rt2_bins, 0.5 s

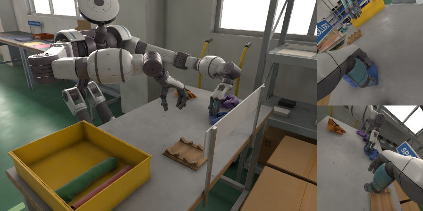R 820 -142 1003, 0 0 -100, 42 91 0, 50, tips 21 23 153, 30 93 154, 6 93 154. L 898 189 871, 0 0 -100, -4 100 0, 45, tips 21 -25 153, 30 -91 155, 6 -91 155. Base. Camera 1385 -961 1465, -56 71 -42, 78 62 1

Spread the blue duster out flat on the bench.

0 128 128 128 128 128 128 149 128 128 128 128 128 128 128 128 128 128 125 128 128 128 128 195 128 125 128 128 133 128 128 134 128 128 128 128
